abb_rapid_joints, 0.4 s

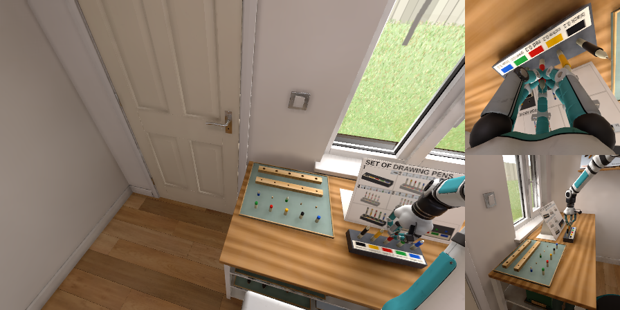R joints 31 34 101 0 45 -40, 527 -282 122, 0 0 -100, 99 15 0, 8, tips 0 -12 147, 11 -3 147, 7 9 148, -7 10 147, -12 -4 147. Torso joints 693. Base. Camera 22 209 845, 70 21 -68, 28 -96 0
MoveAbsJ [31.2,33.9,100.8,0.1,45.2,-40.0], vmax, fine, tool0;
g_MoveTo 8.0;
Set_thumb [0.0,-12.3,147.1];
Set_index [10.8,-3.3,147.2];
Set_middle [7.0,9.3,147.7];
Set_ring [-6.9,9.8,147.5];
Set_little [-12.2,-3.8,146.7];
Set_torso [692.7];
Set_base [0.0,0.0,0.0];

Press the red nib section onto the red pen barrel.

MoveAbsJ [31.2,35.3,101.0,0.1,43.7,-39.9], vmax, fine, tool0;
g_MoveTo 0.0;
Set_thumb [0.0,1.8,138.1];
Set_index [-7.2,2.8,135.1];
Set_middle [-5.0,-7.7,133.7];
Set_ring [4.1,-6.4,134.4];
Set_little [4.8,2.3,135.7];
Set_base [0.1,0.0,0.0];
